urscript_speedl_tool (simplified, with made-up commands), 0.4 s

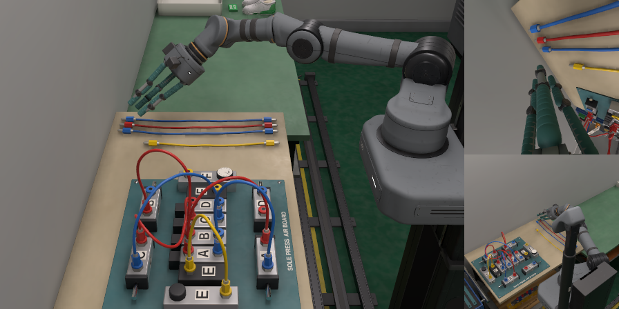R -247 759 1266, -75 62 -25, 59 79 18, 28. Base. Camera 853, 0 59 81, 100 -1 0

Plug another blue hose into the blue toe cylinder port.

speedl(in_tool([0.009, 0.055, 0.085, 0.00, 0.54, 0.41]), a=5)
rq_move(198)
set_base([0.000, 0.000, 0.000])
